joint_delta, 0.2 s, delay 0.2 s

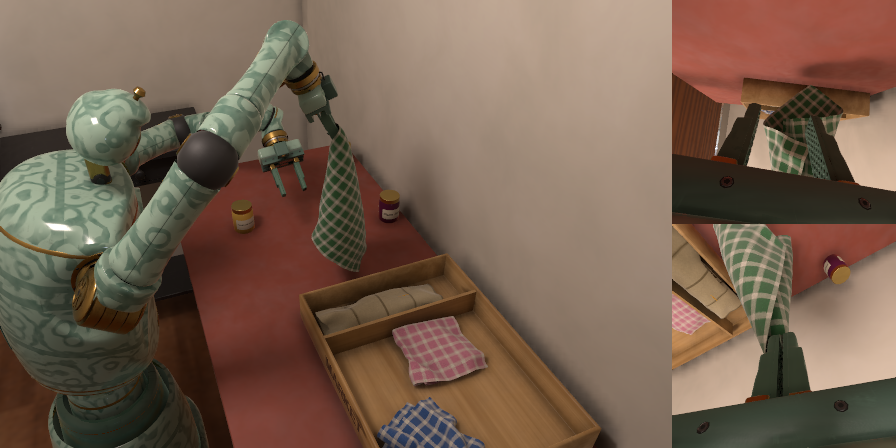R joints 157 7 -113 62 -92 105 -150, 595 -57 377, 44 -1 -90, 24 97 10, 2. L joints 86 51 -60 101 139 -76 -30, 550 123 138, 6 -82 -57, 100 0 10, 44. Torso joints 197. Base. Camera 239 -1020 906, 28 75 -60, 93 -35 -1

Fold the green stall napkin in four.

R500500500500500500500499 B500500500
